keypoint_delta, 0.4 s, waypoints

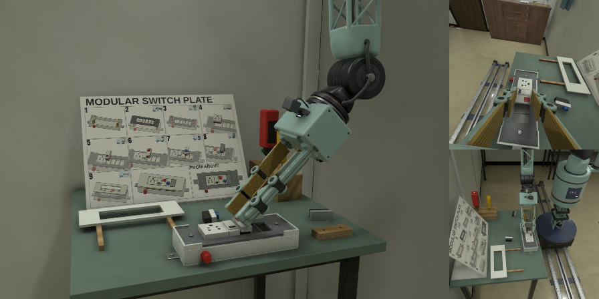R 39 264 736, -65 72 -24, -34 0 94, 41. Camera 344, 0 20 98, 100 -1 0

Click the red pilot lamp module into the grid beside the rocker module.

R500512500499500504502500496
